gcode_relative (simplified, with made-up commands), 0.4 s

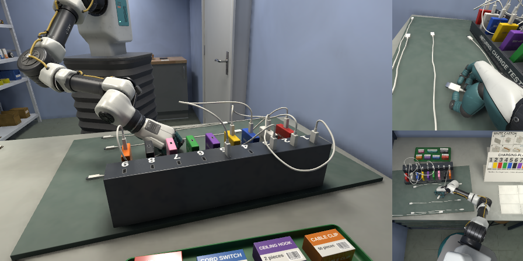R 419 -404 10, 2 47 -88, 100 -1 2, 9, tips 18 29 107, 18 64 108, 7 43 74, -9 40 65, -21 39 58. Base. Camera 684 -1013 347, -25 89 -39, 96 27 -2

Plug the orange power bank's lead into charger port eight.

G91 G1 X0.5 Y0.1 Z0.4 A0.0 B0.0 C0.0 S5.2
M100 (thumb) 0.1 5.2 0.0
M100 (index) 0.3 -5.2 -0.1
M100 (ring) -1.0 0.2 1.1
M100 (little) -0.2 0.3 1.2
